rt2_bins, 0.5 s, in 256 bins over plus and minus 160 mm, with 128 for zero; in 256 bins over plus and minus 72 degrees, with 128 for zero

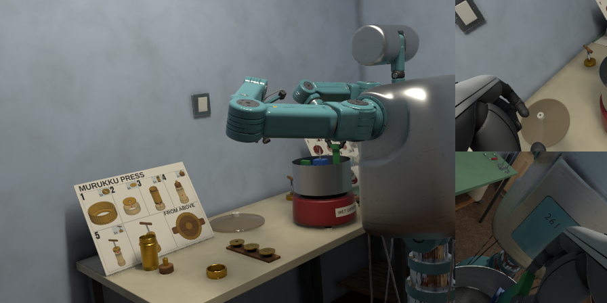R 351 -51 287, -3 -3 -100, -100 2 3, 20, tips 15 22 124, 15 71 125, 6 45 65. L 450 218 326, -7 -25 -97, -97 25 0, 25, tips 16 -19 106, 16 -75 108, 6 -43 74. Base. Camera -634 1283 528, 76 -64 -14, -65 -75 -10

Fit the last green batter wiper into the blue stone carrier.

0 128 128 124 128 128 128 242 128 128 128 128 128 128 128 128 128 128 128 128 128 128 128 189 128 128 128 128 128 128 128 128 128 128 128 128
